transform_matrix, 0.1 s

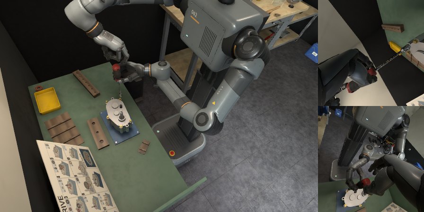R 471 -120 1233, 0 0 -100, -79 62 0, 46, tips 17 16 124, 26 78 125, 6 78 124, -13 40 67. L 473 -115 1111, 99 11 -13, -10 99 7, 15, tips 17 -28 124, 25 -60 124, 6 -59 124, -14 -61 120. Base. Camera 685 491 1807, -36 -45 -82, -85 51 10
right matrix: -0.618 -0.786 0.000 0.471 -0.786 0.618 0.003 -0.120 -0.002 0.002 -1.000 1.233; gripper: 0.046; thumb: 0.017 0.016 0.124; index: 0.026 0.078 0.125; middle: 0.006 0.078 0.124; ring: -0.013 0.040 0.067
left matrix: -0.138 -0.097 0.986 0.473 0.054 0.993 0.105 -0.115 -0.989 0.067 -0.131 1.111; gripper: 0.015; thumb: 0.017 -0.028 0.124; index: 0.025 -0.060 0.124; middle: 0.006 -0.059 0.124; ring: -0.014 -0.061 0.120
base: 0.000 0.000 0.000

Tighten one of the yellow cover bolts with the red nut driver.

right matrix: -0.591 -0.807 -0.001 0.471 -0.807 0.591 0.003 -0.117 -0.002 0.002 -1.000 1.232; index: 0.027 0.078 0.125; middle: 0.006 0.077 0.124
left matrix: -0.118 -0.098 0.988 0.473 0.049 0.993 0.105 -0.118 -0.992 0.061 -0.112 1.103; gripper: 0.000; thumb: 0.020 -0.054 0.115; index: 0.024 -0.042 0.117; middle: 0.006 -0.053 0.122; ring: -0.014 -0.059 0.120
base: 0.000 0.000 -0.001
